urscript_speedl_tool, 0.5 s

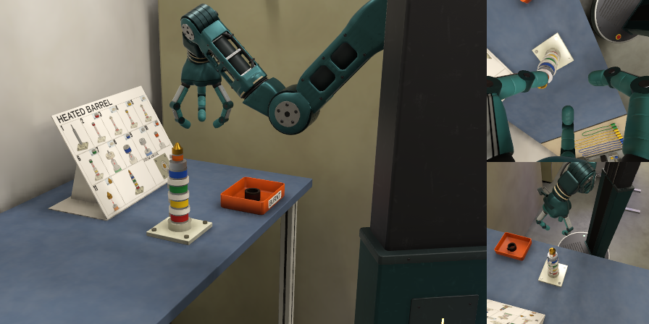R -94 364 1367, 0 100 0, 6 0 -100, 59, tips 0 -37 144, 33 19 144, -33 19 145. Base. Camera 652, 0 32 95, 100 0 0

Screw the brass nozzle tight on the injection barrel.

speedl(in_tool([0.003, 0.001, -0.001, -0.01, 0.00, -0.02]), a=5)
rq_move(152)
set_thumb([0.000, 0.000, 0.000])
set_index([0.000, 0.000, 0.000])
set_middle([0.000, 0.000, 0.000])
set_base([0.000, 0.000, 0.000])
